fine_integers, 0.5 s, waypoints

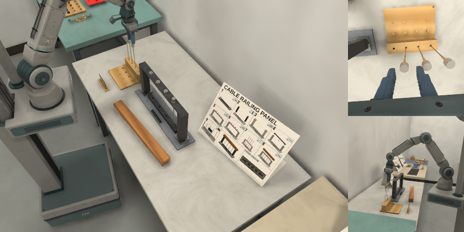R 534 262 262, 0 0 -100, -24 97 0, 35. Base. Camera 350 -1079 1220, 19 60 -77, 95 -31 0
53368,26245,26179,-3725,31149,-62,3520,0,0,0

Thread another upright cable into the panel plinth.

53766,25903,23087,-3705,31281,218,3020,-2,0,-6
